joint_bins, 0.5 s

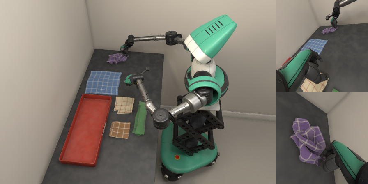R joints 72 49 -71 55 52 -63 40, 618 -484 863, -19 -4 -98, 84 -53 -14, 0, tips 16 39 121, 17 54 122, 7 43 70, -10 40 62, -21 40 56. L joints 83 42 -80 107 78 -55 31, 474 -7 989, -17 -20 -97, -76 65 0, 28, tips 15 -17 124, 15 -77 126, 7 -43 74, -10 -40 66, -21 -39 60. Torso joints 277. Base. Camera 297 1192 2229, 9 -67 -74, -99 -12 0

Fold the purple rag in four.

128 128 129 127 131 124 125 0 127 124 130 127 133 131 128 128 124 128 129 124 127 129 126 128 128 128 128 128 128 128 75 128 128 128 128 128 128 128 128 128 128 128 128 128 128 128 128 128 128 128
